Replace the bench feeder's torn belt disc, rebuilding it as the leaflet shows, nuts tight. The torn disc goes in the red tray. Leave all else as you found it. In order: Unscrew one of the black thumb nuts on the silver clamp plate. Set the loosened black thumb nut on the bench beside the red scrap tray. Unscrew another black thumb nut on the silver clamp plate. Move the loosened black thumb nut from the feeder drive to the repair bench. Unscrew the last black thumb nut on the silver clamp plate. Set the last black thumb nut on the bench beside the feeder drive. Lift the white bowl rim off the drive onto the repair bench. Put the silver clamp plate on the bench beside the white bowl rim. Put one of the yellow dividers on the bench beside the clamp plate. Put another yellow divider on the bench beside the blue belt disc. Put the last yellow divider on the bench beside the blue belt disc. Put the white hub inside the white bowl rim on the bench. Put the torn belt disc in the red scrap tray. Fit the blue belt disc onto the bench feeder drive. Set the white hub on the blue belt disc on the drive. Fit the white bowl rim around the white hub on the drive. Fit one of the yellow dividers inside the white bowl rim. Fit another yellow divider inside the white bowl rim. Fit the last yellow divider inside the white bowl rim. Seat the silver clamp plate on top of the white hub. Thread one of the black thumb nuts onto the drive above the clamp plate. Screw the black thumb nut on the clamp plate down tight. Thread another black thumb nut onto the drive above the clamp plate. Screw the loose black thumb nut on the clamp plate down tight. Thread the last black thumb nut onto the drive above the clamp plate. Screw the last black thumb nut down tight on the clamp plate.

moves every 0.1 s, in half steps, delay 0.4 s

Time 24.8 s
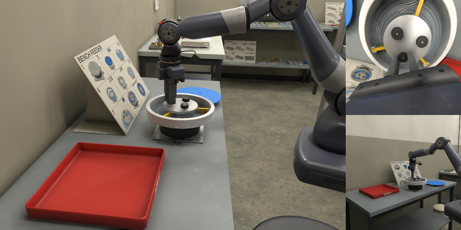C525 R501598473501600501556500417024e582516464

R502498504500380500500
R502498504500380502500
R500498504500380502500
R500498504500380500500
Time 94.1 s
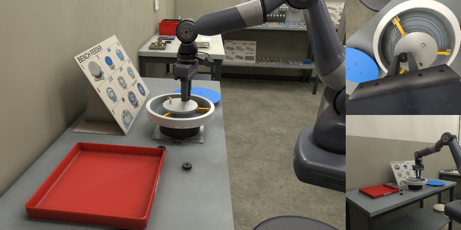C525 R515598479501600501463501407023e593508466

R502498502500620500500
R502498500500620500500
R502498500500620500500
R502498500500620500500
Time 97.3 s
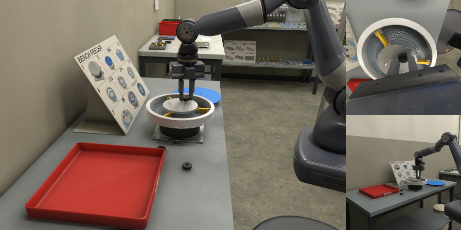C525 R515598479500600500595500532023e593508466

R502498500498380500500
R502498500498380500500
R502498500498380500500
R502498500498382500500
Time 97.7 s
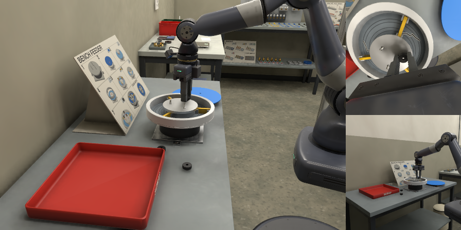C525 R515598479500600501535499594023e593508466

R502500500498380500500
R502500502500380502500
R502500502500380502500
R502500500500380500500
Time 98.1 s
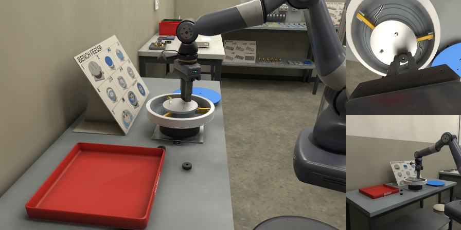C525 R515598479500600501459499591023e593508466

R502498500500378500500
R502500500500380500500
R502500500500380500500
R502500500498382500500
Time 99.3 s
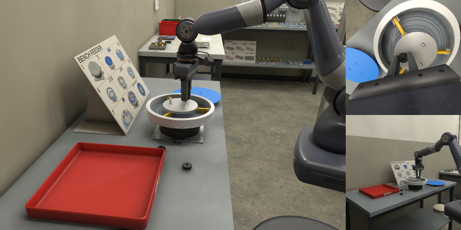C525 R515597479501600501463501407023e593508466

R502490500500532502500
R504484500500554500500
R502478500500572500500
R496462496500568500500
R487448485500556500500
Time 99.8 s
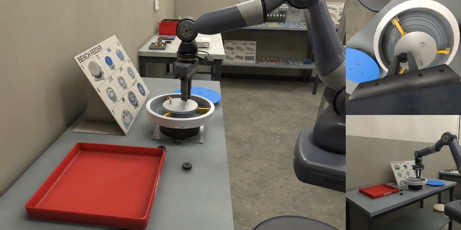C525 R515597479500600501459501409023e594507466

R466450462500544498500
R443462439498538498500
R428484422498536500500
R422502416500536502500
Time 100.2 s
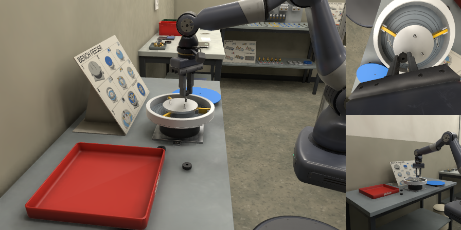C525 R515593478500600501426500433023e595507466

R420522418500536500500
R424540422500536500500
R431562428500540502500
R443578439500542502500
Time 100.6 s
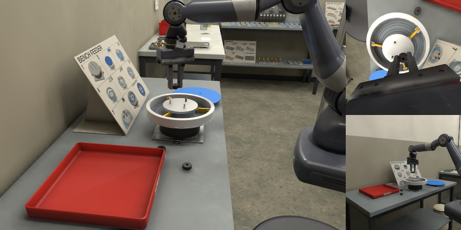C525 R503584466501600500407501463023e587512461

R458594458498546502500
R473604473498548502500
R489594487500550502500
R498580496500556500500
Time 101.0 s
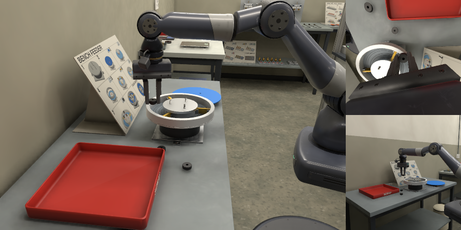C525 R486593449501600501400501491023e571528454

R500558500500572500500
R502538502500584500500
R502522502500570500500
R502514502500546500500
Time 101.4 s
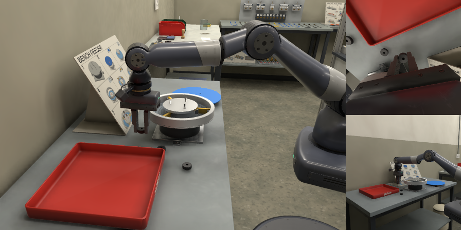C525 R479611443501600500402501521023e563541450

R502506500500522500500
hold
hold
R502500502500500500514
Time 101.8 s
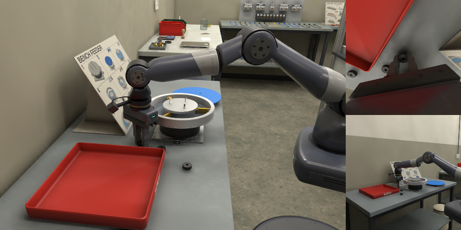C525 R479624442500600500431501572023e561544450

R502500502500500500510
hold
hold
R504496500
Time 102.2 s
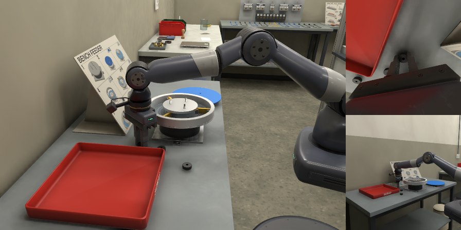C525 R479624442500600500438500578023e561544450

R504492500
R502486500
R502478500
R502470500
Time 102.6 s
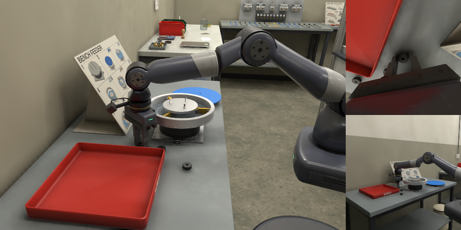C525 R479625442501600500438500578033e561544450

R504452502
R508434502500498500500
R518414505500496500500
R532400508500494500500
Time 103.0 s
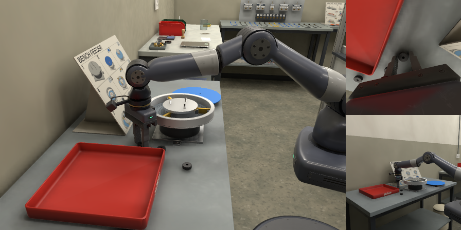C525 R479622442500600500438500578033e561543450

R557404513
R579420516500496500500
R595440519500496500500
R603456521
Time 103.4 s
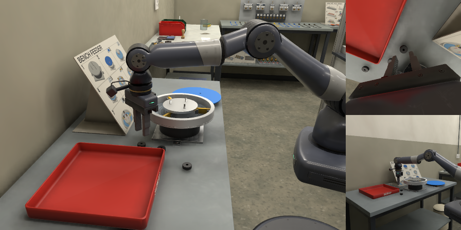C525 R480612442500600500437500578033e564538451

R611474524500498500500
R613488524
R607508523502496498500
R597526521
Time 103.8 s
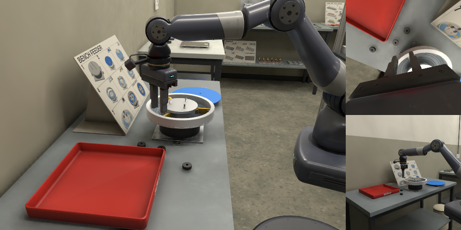C525 R495592445500600500434500575033e580518453

R567544515500498498500
R540554508500498500500
R516556503
R506550502
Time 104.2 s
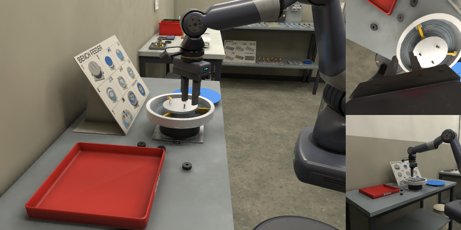C525 R519589450499600500433499574033e600503455

R502538502
R502524502
R500510500
hold
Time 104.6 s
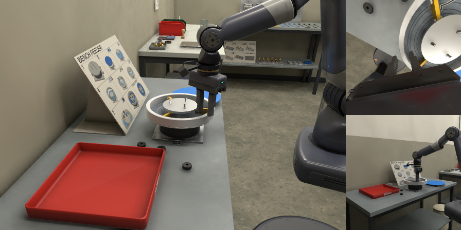C525 R529599452500600501432499573033e604501456

hold
hold
R502498502500500500467
hold
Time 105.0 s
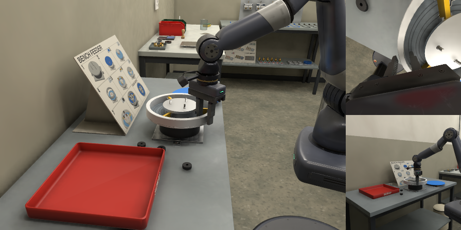C525 R529606452500600501432499573033e601503456

hold
hold
hold
hold
R502496500
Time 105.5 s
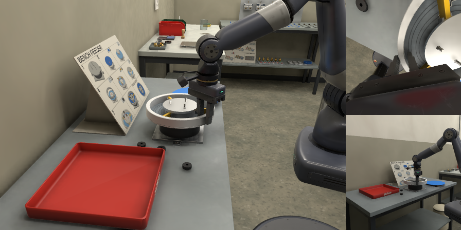C525 R529606452500600501432499573020e601503456

R502492500
R502478500
R502462502
R500448494
R501444482502504502500
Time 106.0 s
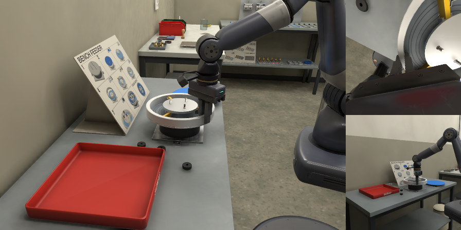C525 R529606452500600501432500573011e601503456

R500444456502510502500
R502456426502516502500
R499468404500518502500
R497480394500520502500
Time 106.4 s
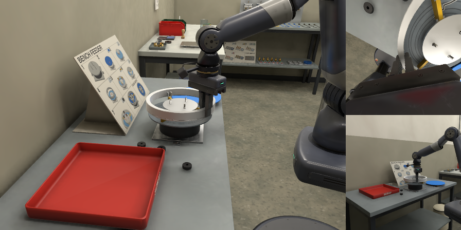C525 R529600451501600500432501573011e604501456

R497488392500522500500
R499492390500524500500
R499496390500524502500
R499498392502522502500
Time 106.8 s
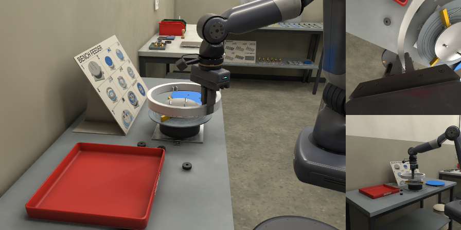C525 R528590433501600500442500582011e606501451

R497502392502522502500
R497506390502522502500
R499508390500522502500
R499512390500522502500
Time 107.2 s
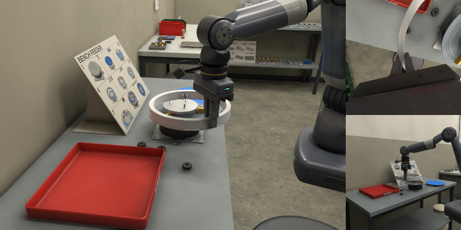C525 R527589409501600500458501591011e602504442

R499518394500522500500
R497522394502522500500
R497530396502520502500
R499538400502520502500
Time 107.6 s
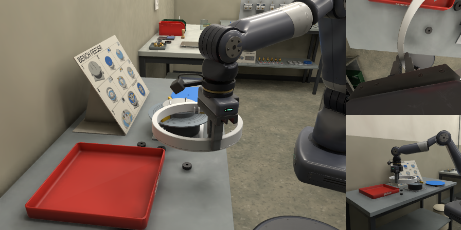C525 R526591384501600500475501597011e597510430

R498552410500518502500
R500570424500516500500
R500576450500510500500
R499574476502504502500
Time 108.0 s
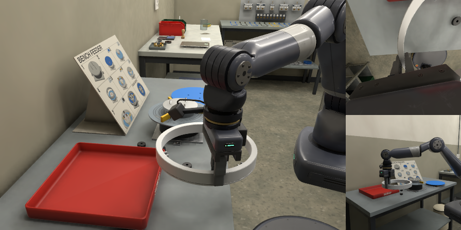C525 R525597364501600500490500600011e591522416

R500562494502502502500
R502544502
R502526504
R502516504
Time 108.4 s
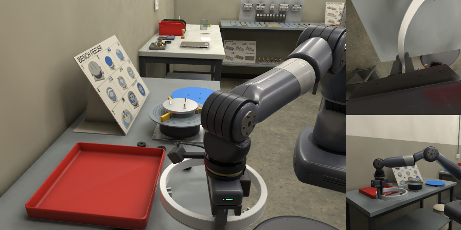C525 R525613346500600499503501600011e586536405

R502508504504500500500
R502502502
hold
hold
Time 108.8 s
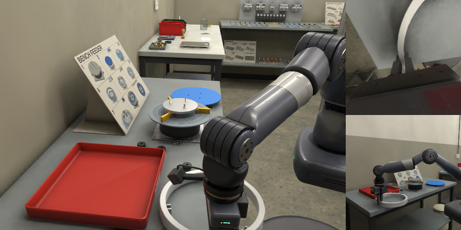C525 R525623346500600499503501600011e585540403

R502500500498500500515
R502500500500500500509
R500500502500500500500
hold
R502494502
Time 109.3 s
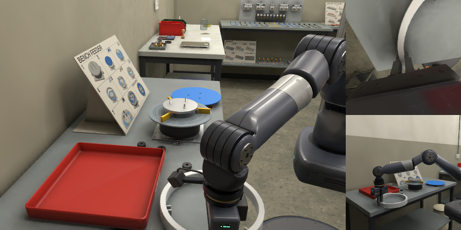C525 R525624346500600500503500600011e585541402

R502484502
R502472502
R502462502
R501452510502494502500
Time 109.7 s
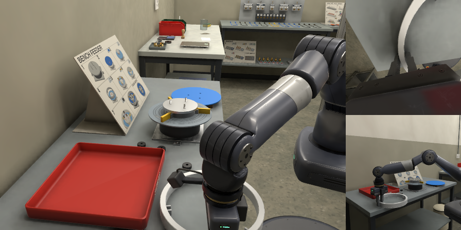C525 R525624346500600500503500600020e584541402

R501446524508484508500
R502448546515468513500
R503458568529450515500
R502470584539438514500
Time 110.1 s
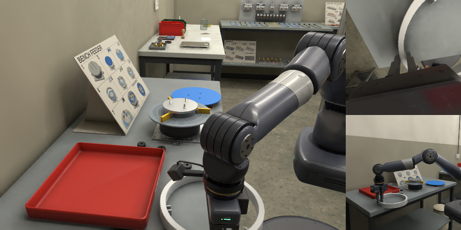C525 R525620346500600500503500600020e585540403

R502478588546434510500
R502480590548436504500
R502484588550438500500
R502486586552438497500
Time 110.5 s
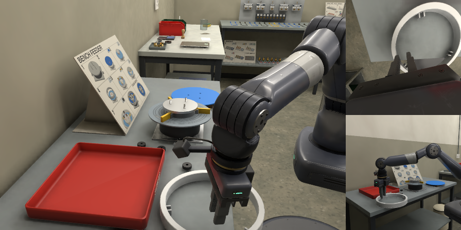C525 R525608355490599511480487597020e590530407

R502486584554438493500
R502486582557442491500
R502488580559444487500
R502490578559446483500
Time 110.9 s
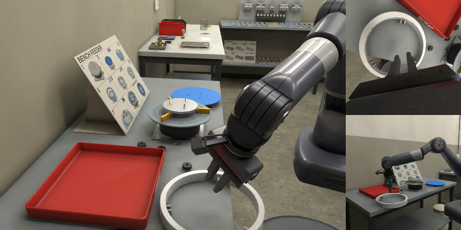C525 R525604373475590536440457568020e596522410

R502490576559450479500
R502490576561452477500
R500490574561454475500
R501490570561456473500
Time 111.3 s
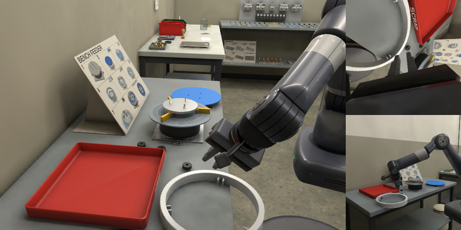C525 R526601391461573555417445514020e600517413

R503490570564458471500
R503490570562462469500
R503492570564464467500
R503494568564466465500
